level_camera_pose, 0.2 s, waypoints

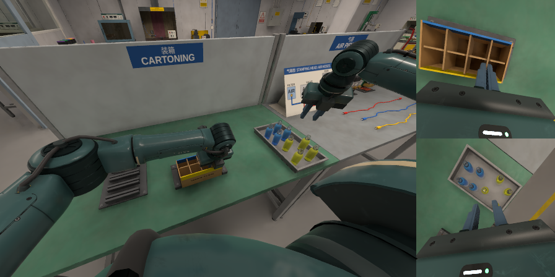R 366 267 432, 14 94 33, 93 -1 -37, 29. L 10 432 343, -12 94 32, 94 0 35, 2. Base. Head -23 41. Camera 499, 0 66 75, 100 0 0
R592567358514594533593499463029 L503608336488594532594500535002 B500500500 E500500

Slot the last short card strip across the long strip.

L503609336488594532594500535000
